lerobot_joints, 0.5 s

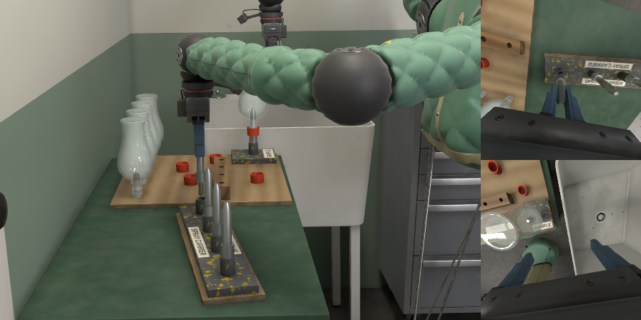R joints -8 114 7 132 -74 73 -138, 526 -439 281, 0 0 -100, 0 -100 0, 110. L joints 86 43 -88 109 -93 90 -114, 733 142 175, 0 0 -100, 1 100 0, 15. Torso joints 646. Base. Camera 706 1569 553, -4 -96 -27, -100 5 -1
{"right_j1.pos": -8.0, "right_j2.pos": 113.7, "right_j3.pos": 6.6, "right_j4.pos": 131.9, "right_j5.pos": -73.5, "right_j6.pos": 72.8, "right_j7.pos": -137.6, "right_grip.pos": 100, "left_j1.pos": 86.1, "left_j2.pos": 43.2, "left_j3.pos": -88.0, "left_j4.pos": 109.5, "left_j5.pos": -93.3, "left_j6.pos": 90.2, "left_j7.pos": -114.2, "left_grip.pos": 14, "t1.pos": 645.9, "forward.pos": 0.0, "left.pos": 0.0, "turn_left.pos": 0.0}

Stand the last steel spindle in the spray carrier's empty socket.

{"right_j1.pos": -8.1, "right_j2.pos": 113.7, "right_j3.pos": 6.7, "right_j4.pos": 131.9, "right_j5.pos": -73.5, "right_j6.pos": 72.8, "right_j7.pos": -137.5, "right_grip.pos": 100, "left_j1.pos": 84.5, "left_j2.pos": 43.1, "left_j3.pos": -88.7, "left_j4.pos": 109.4, "left_j5.pos": -94.9, "left_j6.pos": 88.9, "left_j7.pos": -114.2, "left_grip.pos": 0, "t1.pos": 646.0, "forward.pos": 0.0, "left.pos": 0.0, "turn_left.pos": 0.0}
